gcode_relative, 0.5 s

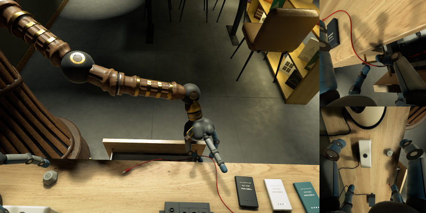R 678 -16 1059, 0 0 -100, 0 100 0, 195, tips 0 -110 179, 109 0 179, 0 109 179, -109 0 179. L 948 566 817, 62 -19 -76, -37 -93 -7, 30, tips 0 25 179, 146 0 157, 0 -25 179, -146 0 158. Camera 1061 171 1606, -44 44 -78, 69 72 1

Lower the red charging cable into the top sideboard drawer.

T2 G91 G1 X0.0 Y0.0 Z0.0 A0.0 B0.0 C0.0 S9.6
T2 M100 (thumb) 0.0 -6.3 0.1
T2 M100 (middle) 0.0 7.0 0.4
